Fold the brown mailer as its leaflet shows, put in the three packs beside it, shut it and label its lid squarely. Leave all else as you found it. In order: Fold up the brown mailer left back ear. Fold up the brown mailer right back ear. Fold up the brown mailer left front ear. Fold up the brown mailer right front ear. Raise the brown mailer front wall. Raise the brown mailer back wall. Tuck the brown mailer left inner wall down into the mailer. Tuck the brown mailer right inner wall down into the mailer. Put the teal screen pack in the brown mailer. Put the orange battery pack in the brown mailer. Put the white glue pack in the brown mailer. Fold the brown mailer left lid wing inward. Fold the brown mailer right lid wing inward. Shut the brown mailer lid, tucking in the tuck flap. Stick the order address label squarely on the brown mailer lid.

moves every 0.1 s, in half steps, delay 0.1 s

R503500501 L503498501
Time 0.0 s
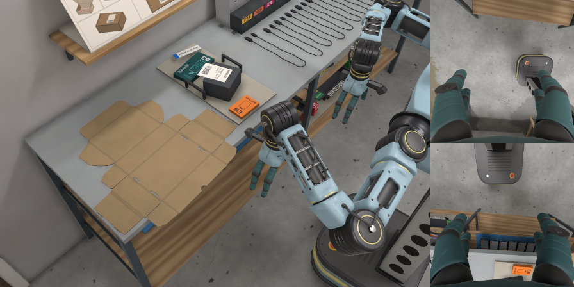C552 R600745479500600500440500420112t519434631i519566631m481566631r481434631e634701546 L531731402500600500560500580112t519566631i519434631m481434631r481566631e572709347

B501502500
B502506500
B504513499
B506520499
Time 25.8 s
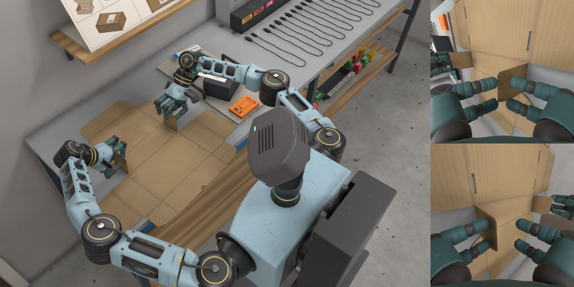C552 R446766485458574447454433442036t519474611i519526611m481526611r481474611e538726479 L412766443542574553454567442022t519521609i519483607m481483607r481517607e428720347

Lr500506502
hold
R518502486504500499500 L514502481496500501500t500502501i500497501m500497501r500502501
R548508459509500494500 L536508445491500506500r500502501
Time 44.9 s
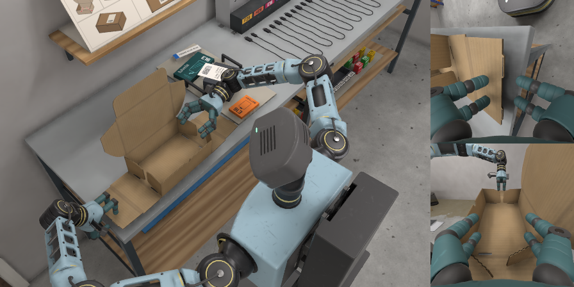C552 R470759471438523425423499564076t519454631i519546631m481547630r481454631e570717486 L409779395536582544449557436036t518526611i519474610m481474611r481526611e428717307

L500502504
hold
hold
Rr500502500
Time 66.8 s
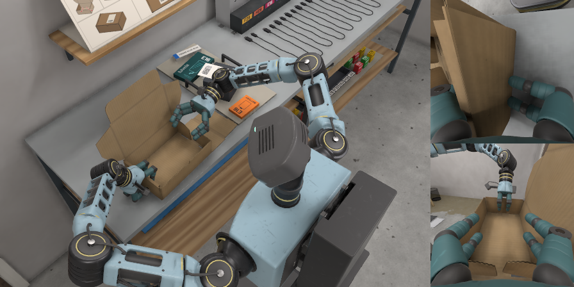C552 R467753465445528422417486554065t519460627i519541627m481541627r481461625e567713486 L434780426533585541446552434017t519515609i519482609m481482609r481515610e427710331

R554490549559458524500t500513485i500487485m500486485r500512486 L502508499501500497500
R556496549560456526500t500504496i500498498m500498498r500499500 L502512499503500497500i500502499
R556500549560456526500t500505498i500491496m500491496r500509496 L502514499
R555502547560454526500t500501499i500498499m500498499r500502499 Lm500501499
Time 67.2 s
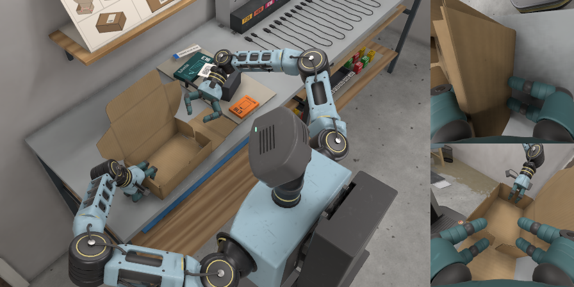C552 R475752473457546422411463527043t519471614i519530616m481530615r481470615e567710485 L434780426533585541447553434013t519515608i519485607m481485607r481514607e427711331

R556506549562454525500t500507496i500489494m500489494r500511494 Lr500498500
R556512549562456525500t500511494i500484491m500484491r500516491 Lr500499500
R556516549562456525500t500500499i500500499m500500499r500500499 Lm500501500
R558518548562456525500t500497499i500505499m500505499r500494499e541508501
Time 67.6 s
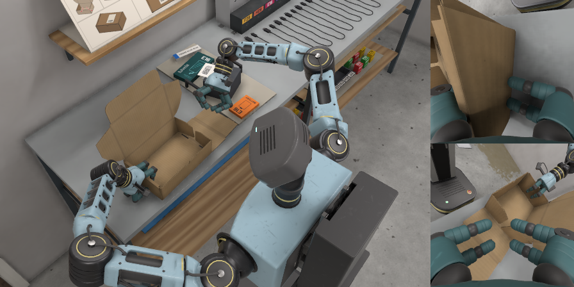C552 R486754482468569435418445482020t519480609i519516609m481516609r481484608e572707484 L434780426533585541447553434014t519514607i519485607m481485607r481514607e427711331

R558518548561456523500t500493501i500510502m500510502r500490502e549514500 L502510499507502495500
R555524547559456524500r500494501 L501510497512502491500
R544546545555460523500 L501510497516500487500
R528572543545466521500 L501510497517500484500r500499501
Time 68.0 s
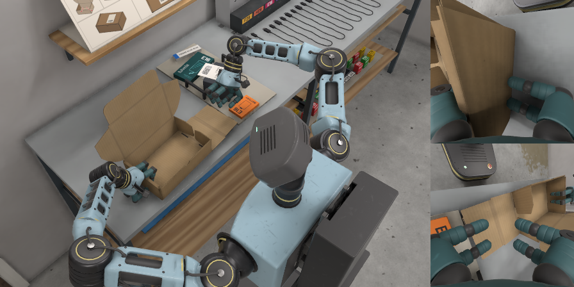C552 R496759491471584454436447444036t519474610i519526611m481525610r481475610e581710484 L434780426536582545448558437014t519515607i519485607m481485607r481514607e426713329

R511586532527478515500 L501510497516500485500
R496580521512490508500 L501510497514500488500i500501499
R493554509 L501510497
hold
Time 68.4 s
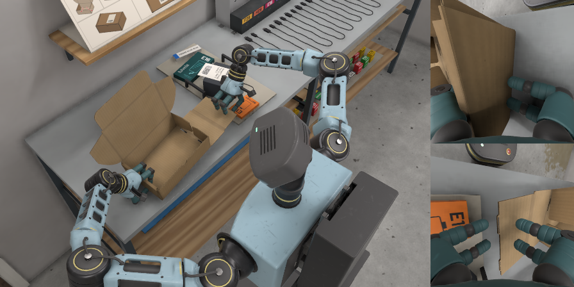C552 R497772496469587461445450432036t519474610i519526611m481526611r481474610e582714485 L434780426541576551452565441013t519515608i519485607m481485607r481515608e426717326

R497506499 Li500501500r500498499
hold
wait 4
R499498496
hold
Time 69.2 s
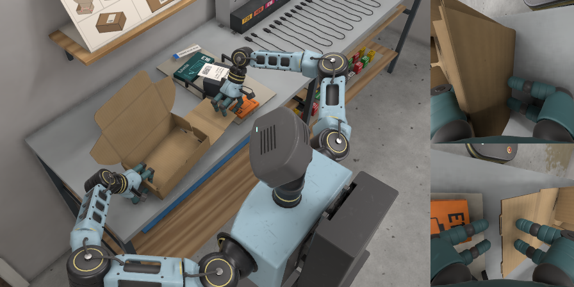C552 R497773496469587461445451433036t519474610i519526611m481526611r481474610e582714485 L434780426541576551452565441013t519515608i519485607m481485607r481514608e426716326

hold
hold
R471502475
R445504455502498499500
R444500456500498500500 L504512500496500501500i500501500m500501500r500499500
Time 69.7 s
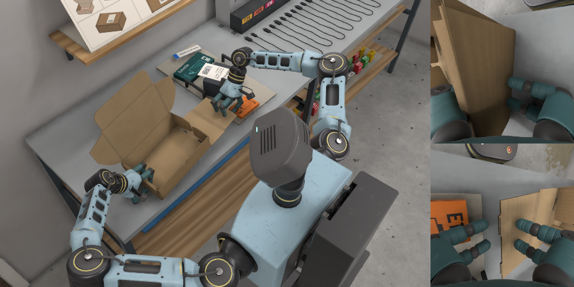C552 R494773494469587461445451433036t519474610i519526611m481526611r481474610e579713485 L434780426541576551452565441013t519515608i519485607m481485607r481514608e426716326

R464492474499498503500 L508512503488500509500t500501500i500499500m500499500r500501500
R483486490495500504500 L510512503484500513500t500504500i500497500m500497500r500504500
R490484497493500505500 L510510503482500514500t500506500i500495500m500495500r500506500
R490482497493500505500 L507494501478500515500t500510503i500489504m500489503r500512503
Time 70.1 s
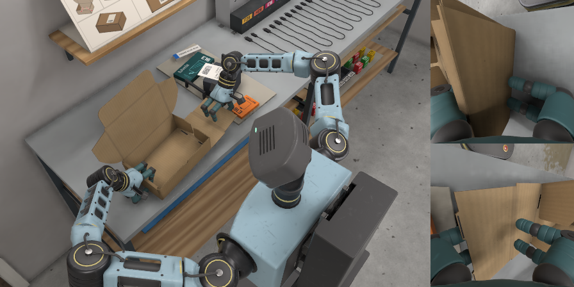C552 R488772489469586460446449433036t519474610i519526611m481526611r481474611e576713485 L434780426536582545449558437018t519517608i519483607m481483608r481516608e426712330

R490482497495500504500 L507478501473500519500i500488504m500488503r500509503e517444547
R490482496495500504500 L506474504467500526500i500489504m500489503
R492482497495500504500 L509482505464500529500i500497501m500497501
R492482497494500507500 L506502504463500532500i500500499m500499500
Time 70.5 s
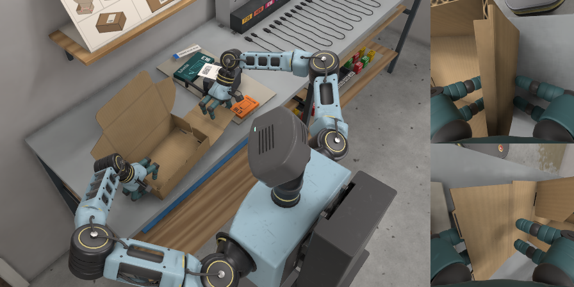C552 R486769489467584458447446434036t519474611i519526611m481526611r481474611e575713485 L435778427528590533444543430036t519525610i519473611m481474610r481525610e428705336

R489478494494500507500 L504520505463500532500i500501499m500500499
R474454474488500509500 L503536501461500531500m500501500
R461428451484500513500 L502546499464500529500m500500501
R446412429482500514500e479476496 L501536497474500521500m500500501
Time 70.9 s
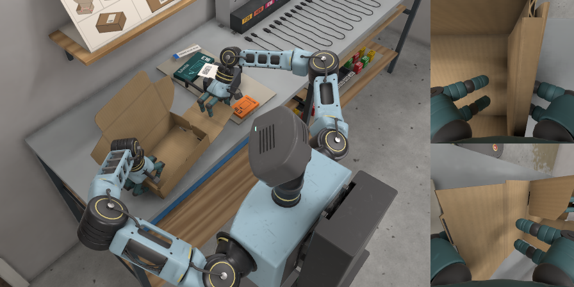C552 R483764487463580453450440437036t519474611i519526611m481526611r481474611e574712485 L435782427508599509438512423036t519526611i519474610m481474610r481526611e436698352

R436416416484500513500 Lm500499500
R429436408 Li500499501
R425462403 Li500498502m500498502
R425492405506500498500 Lm500497503
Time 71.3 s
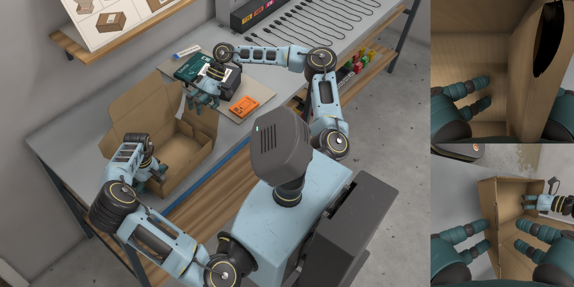C552 R474751475458574447454433442036t519474611i519526611m481526611r481474611e570708485 L435784427501600501437501422034t519526611i519475609m481475609r481526611e438698356

R430518412512500491500 Li500497503
R442550426520500486500 Lm500496503
R458572444525500481500
R477574468525502481500 Li500496504m500496504
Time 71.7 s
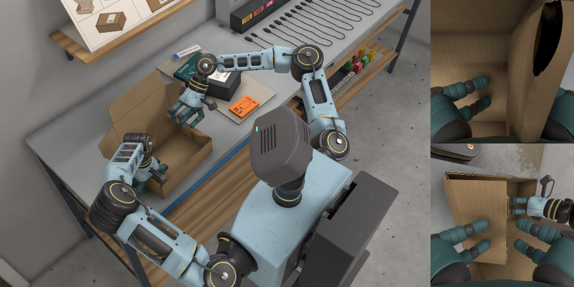C552 R462753461462578451451438439036t519474610i519526611m481526611r481474610e559704483 L435784427501600501437501422034t519526611i519475609m481475609r481526611e438698356

R495556493518502486500t500499501
R518504523499500503500r500499501 Li500496504m500495504
R539456549481500516500 L500514496i500496504
R557426572467500526500
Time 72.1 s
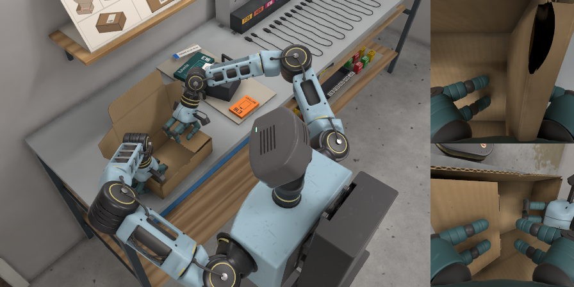C552 R460762458468586460446449433036t519474610i519526611m481526611r481474610e553703481 L435784427501600501437502422035t519526611i519474610m481475610r481526611e438698356

R569424587462500530500e601540522 Li500496504m500495504
R577442596461500531500e593548517
R582462603461500531500e582548510
R584492607470500523500 Li500495504
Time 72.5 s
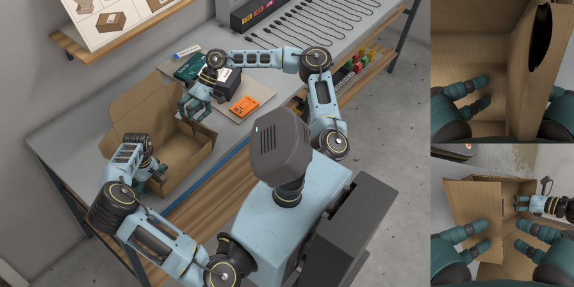C552 R472749473454567442458426447037t519473611i519526611m481526611r481473611e573711485 L435784427501600501437502422035t519526611i519474610m481475610r481526611e438698356

R583520605480500514500 Lm500494504
R573556591
R556586570
R525610531
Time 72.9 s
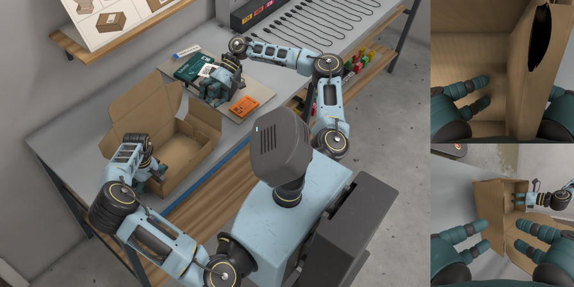C552 R485753490448556435465417457037t519473611i519526611m481526611r481473611e579718486 L435784427501600501437502422035t519526611i519474610m481475610r481526611e438698356

R491612488 Li500494505m500493504
R455572442504500499500
R433522413507500497500
R420478396515500490500e463464500 Lm500493505
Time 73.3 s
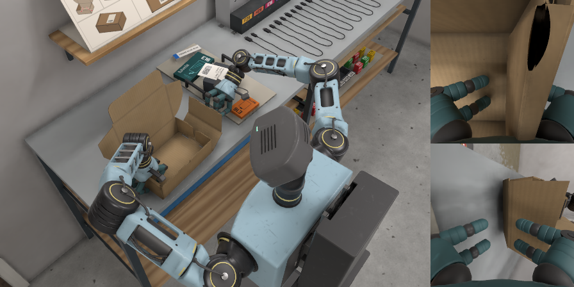C552 R483770488449556435465417456037t519473611i519526611m481526611r481473611e576722486 L435784427501600501437502422035t519526611i519474610m481474610r481526611e438698356

R416464393523500482500
R429474410531500475500 Li500494505
R447492433533500474500 Lm500492504
R470502462525500481500
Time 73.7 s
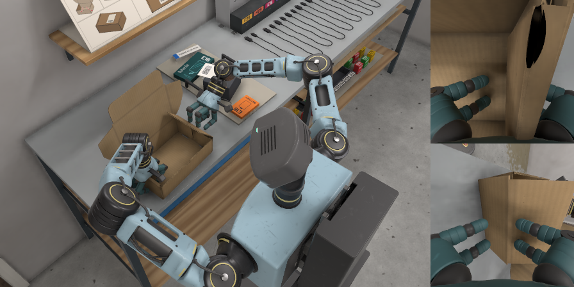C552 R470765471456570444456428446037t519473611i519526610m481526610r481473611e567712485 L435783427501600502437502422036t519526611i519474611m481474611r481526611e438698356

R486504482m500501501 Li500494504
hold
hold
Ri500501501m500501501 Li500493504
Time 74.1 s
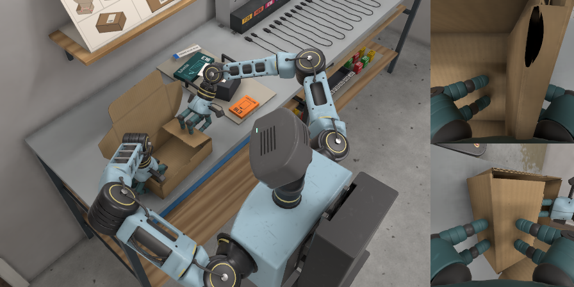C552 R468766468460577450452436440037t519473611i519526611m481526611r481473611e564710485 L435783427501600502437502422036t519526611i519474611m481474611r481526611e438698356

R499504498502500499500t500501499
R498512501513500490500
R496522501524500480500i500501500m500501500r500501499
R496530501535500473500
